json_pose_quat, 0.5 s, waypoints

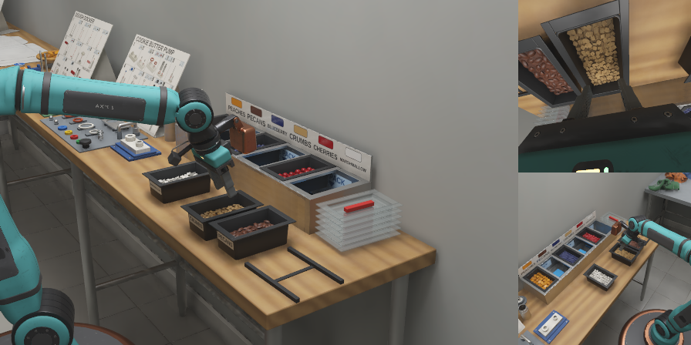R 405 302 105, 17 30 -94, -86 51 0, 48. Camera 1153 -1058 782, -40 83 -38, 90 43 -1
{"arm": {"position": [0.405, 0.302, 0.105], "rotation": [0.152, -0.488, 0.855, 0.088], "gripper": 0.048}}

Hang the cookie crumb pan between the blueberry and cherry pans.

{"arm": {"position": [0.398, 0.288, 0.096], "rotation": [0.150, -0.488, 0.856, 0.086]}}
